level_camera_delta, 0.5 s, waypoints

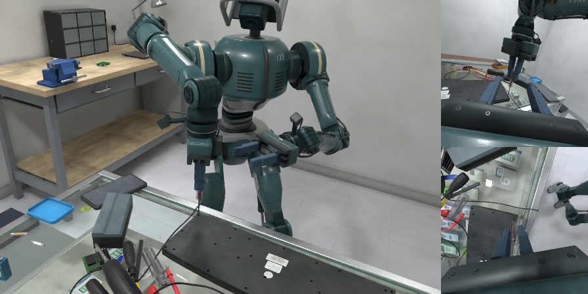R -24 412 664, 0 100 1, 4 -1 100, 16. L 83 379 733, -83 0 -55, -55 -1 83, 55. Camera 530, 2 44 90, 100 -6 0

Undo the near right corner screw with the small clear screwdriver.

R500502500500392499484 L500500500
